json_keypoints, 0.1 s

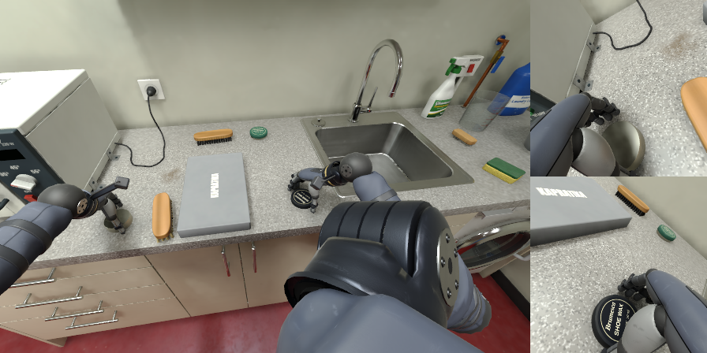R 290 -516 15, 8 13 -99, 94 -33 4, 91, tips 15 -6 124, 21 100 125, 4 99 125, -13 100 122, -27 98 106. L 673 -131 24, -4 -9 -100, -93 38 0, 89, tips 15 5 125, 21 -99 126, 4 -99 125, -13 -99 122, -28 -99 105. Camera 99 -65 565, 43 -58 -69, -80 -60 0
{"right": {"points": [280.3, -531.7, 133.0, 238.0, -497.6, 12.5, 342.7, -533.8, 16.6], "thumb": [15.3, -6.5, 124.1], "index": [20.7, 99.7, 125.4], "middle": [3.9, 99.1, 125.2], "ring": [-12.7, 100.1, 121.6], "little": [-27.4, 97.8, 105.7]}, "left": {"points": [678.0, -119.7, 143.1, 622.7, -109.9, 23.8, 723.6, -151.1, 23.5], "thumb": [15.2, 5.2, 124.5], "index": [21.0, -99.0, 125.6], "middle": [4.1, -98.6, 125.5], "ring": [-12.5, -98.6, 122.0], "little": [-27.6, -98.5, 105.4]}}

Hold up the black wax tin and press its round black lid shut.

{"right": {"points": [280.5, -532.5, 130.7, 237.8, -497.9, 10.6, 342.2, -534.1, 13.9], "thumb": [14.3, -5.5, 125.1], "middle": [3.8, 99.3, 125.5], "ring": [-12.8, 100.5, 121.7], "little": [-27.8, 99.7, 104.7]}, "left": {"points": [678.7, -120.6, 146.3, 623.0, -110.6, 27.3, 724.0, -151.9, 26.6], "thumb": [15.3, 5.4, 124.4], "middle": [4.1, -98.5, 125.5], "ring": [-12.5, -98.4, 121.8], "little": [-27.6, -98.5, 105.5]}}
